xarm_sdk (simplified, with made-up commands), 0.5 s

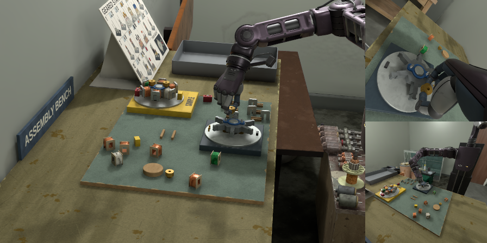R 429 -321 71, 0 -1 -100, 29 96 -1, 8, tips 15 24 90, 15 52 92, 5 37 55, -9 35 49, -18 34 45. Base. Camera 245 1136 734, 19 -88 -43, -97 -22 3
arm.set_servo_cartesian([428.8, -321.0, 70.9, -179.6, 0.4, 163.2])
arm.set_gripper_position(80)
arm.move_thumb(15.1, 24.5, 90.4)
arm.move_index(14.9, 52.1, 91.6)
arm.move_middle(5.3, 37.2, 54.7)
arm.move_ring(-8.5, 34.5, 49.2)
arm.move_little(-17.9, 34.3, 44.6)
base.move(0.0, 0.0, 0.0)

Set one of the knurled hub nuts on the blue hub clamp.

arm.set_servo_cartesian([396.5, -281.1, 79.9, -179.7, 0.1, 183.1])
arm.set_gripper_position(0)
arm.move_thumb(14.8, 29.0, 88.8)
arm.move_index(15.8, 45.9, 89.6)
arm.move_middle(5.3, 38.2, 52.9)
arm.move_ring(-8.6, 35.3, 47.3)
arm.move_little(-18.2, 35.0, 42.7)
base.move(0.0, -0.3, 0.0)
